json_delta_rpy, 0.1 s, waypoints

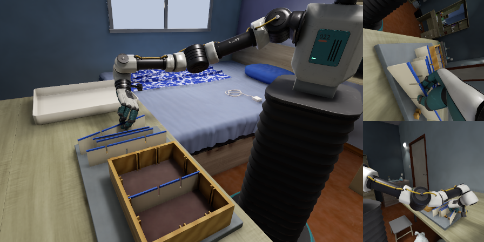R 461 -578 75, 53 -1 -85, 12 99 6, 5, tips 15 37 124, 24 57 125, 7 56 125, -10 40 66, -22 39 59. Base. Camera 951 7 512, -74 -47 -48, -56 82 5

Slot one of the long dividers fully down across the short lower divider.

{"arm": {"position": {"x": 0.5, "y": -0.7, "z": -0.2}, "rotation": {"roll": 0.1, "pitch": 0.2, "yaw": 0.0}, "grip": 0.00, "thumb": {"thumb_x": 0.0, "thumb_y": 3.4, "thumb_z": 0.0}, "index": {"index_x": 0.0, "index_y": -3.9, "index_z": 0.0}, "middle": {"middle_x": 0.0, "middle_y": -4.7, "middle_z": -0.1}, "ring": {"ring_x": -0.1, "ring_y": 0.0, "ring_z": -0.2}, "little": {"little_x": 0.2, "little_y": 0.0, "little_z": 0.1}}, "base": {"forward": 0.0, "left": 0.3, "turn_left": 0.1}}
